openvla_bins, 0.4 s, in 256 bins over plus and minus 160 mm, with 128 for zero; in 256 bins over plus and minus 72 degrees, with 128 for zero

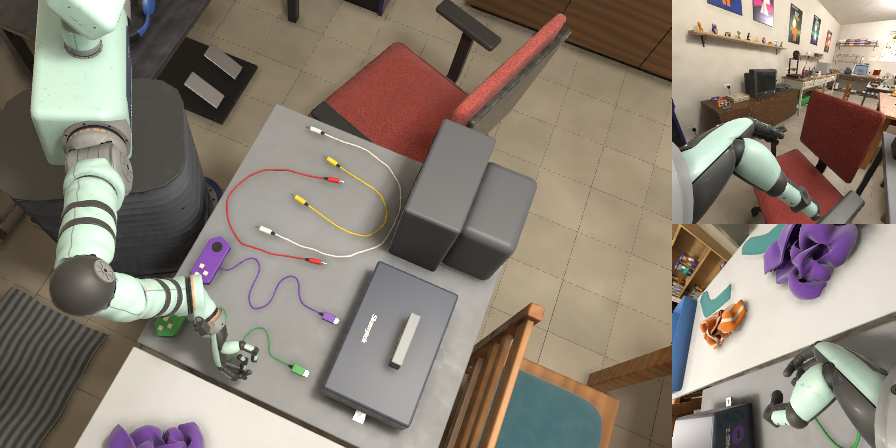R -163 290 1203, 92 38 9, -38 82 43, 13, tips 14 21 90, 14 57 91, 5 37 63. L -119 -592 1405, 41 83 39, -82 52 -23, 81, tips 13 10 103, 18 -89 104, 3 -89 105. Base. Camera 1305, 5 -39 -92

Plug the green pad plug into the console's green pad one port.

152 126 135 90 76 120 42 128 128 128 128 128 128 128 128 128 128 128 128 128 128 128 255 128 128 128 128 128 128 128 128 128 128 128 128
